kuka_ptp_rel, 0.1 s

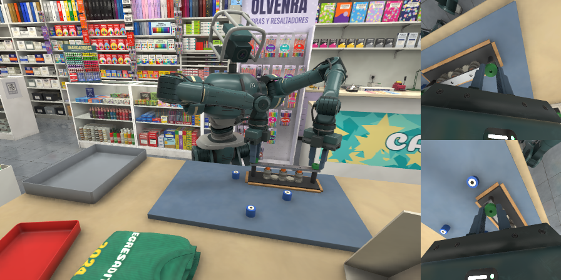R joints 105 28 -103 109 -79 81 -137, 402 -71 106, 0 -1 -100, -59 81 -1, 24. L joints 117 20 -127 84 -60 68 162, 516 113 105, 0 0 -100, 93 37 0, 26. Torso joints 365. Base. Camera 1043 -482 454, -88 32 -35, 34 94 1

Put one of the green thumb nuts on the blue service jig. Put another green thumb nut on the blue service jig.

R: PTP_REL {A1 0.20, A2 0.11, A3 0.17, A4 0.11, A5 0.21, A6 0.20, A7 0.00}
R: GRIP(0.0)
L: PTP_REL {A1 0.19, A2 0.04, A3 0.10, A4 0.04, A5 0.08, A6 0.19, A7 0.01}
L: GRIP(0.0)
